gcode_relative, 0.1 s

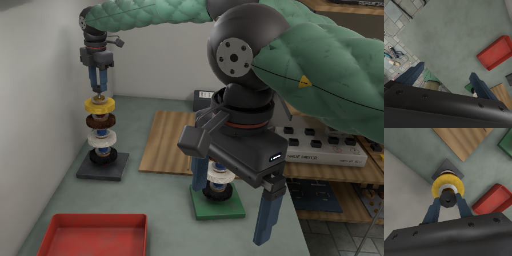R 661 -914 334, 0 1 -100, -27 96 1, 38. L 826 -125 475, 0 0 -100, 0 -100 0, 110. Base. Camera 1091 112 777, -56 -68 -48, -79 61 6

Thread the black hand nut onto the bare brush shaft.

T1 G91 G1 X-0.6 Y-0.4 Z-0.9 A0.0 B0.0 C0.0 S0.5
